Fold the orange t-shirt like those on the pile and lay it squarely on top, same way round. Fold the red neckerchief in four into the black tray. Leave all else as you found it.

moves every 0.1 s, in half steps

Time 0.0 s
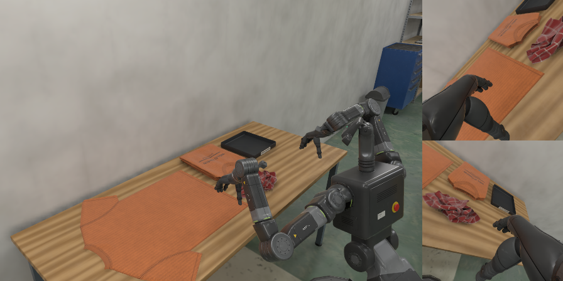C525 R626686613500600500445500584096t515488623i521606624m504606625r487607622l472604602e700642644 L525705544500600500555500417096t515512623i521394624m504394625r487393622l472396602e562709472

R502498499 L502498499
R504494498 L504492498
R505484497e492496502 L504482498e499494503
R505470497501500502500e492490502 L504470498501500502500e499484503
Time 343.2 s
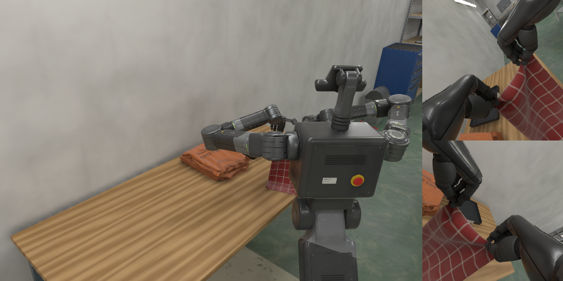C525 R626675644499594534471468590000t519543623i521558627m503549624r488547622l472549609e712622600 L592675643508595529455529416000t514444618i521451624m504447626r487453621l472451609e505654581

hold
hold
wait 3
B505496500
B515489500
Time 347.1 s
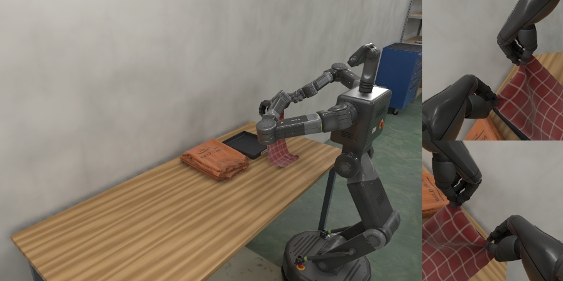C525 R608675729475594522415468542000t520544623i520558627m503548624r488547622l472549609e700622759 L584675704485595526528530409000t514444618i521451624m503446627r487453621l472451609e568654598

hold
hold
hold
R503498500
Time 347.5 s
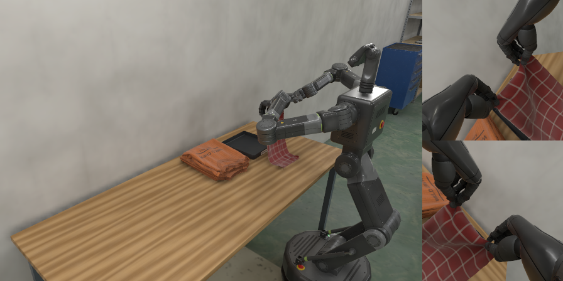C525 R608675729475594522415468542000t520544623i520558627m503548624r488547622l472549609e700622759 L584675704485595526528529409000t514444618i521451624m503446627r487453621l472451609e568654598

hold
hold
hold
hold
hold
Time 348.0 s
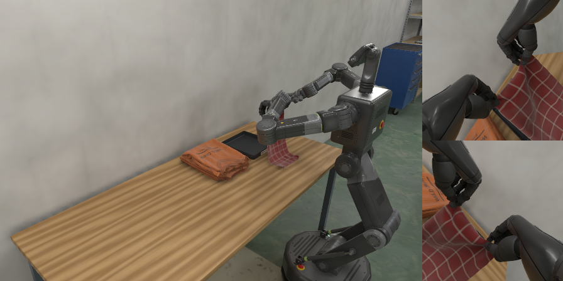C525 R608675729475594522415468542000t520544623i520558627m503548624r488547622l472549609e700622759 L584675704485595526528529409000t514444618i521451624m503446627r487453621l472451609e568654598

R496498504 L496498504
R488498511 L490498510
R481498518501500501500 L481498518501500501500
R475500523 L475498523
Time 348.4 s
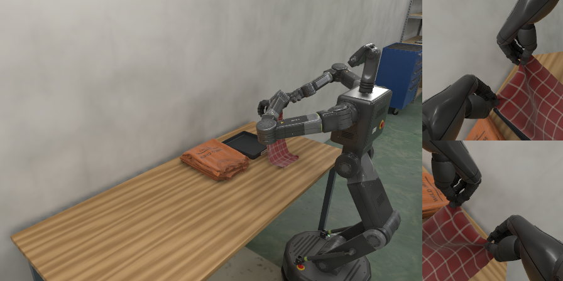C525 R605675731475594523415468542000t520544623i520558627m503548624r488547622l472549609e699622759 L582675706485595526528530409000t514444618i521451624m503446627r487453621l472451609e568654599

R471500527 L471500527501500501500
R468500530501500501500 L471500530501500501500t503494498i498509497m501508496
R468498530e489502497 L471500530t504491495i498511495m501509495
R469498529503500503500e489500497 L469498529503498503500t505488493i498513494m502510494
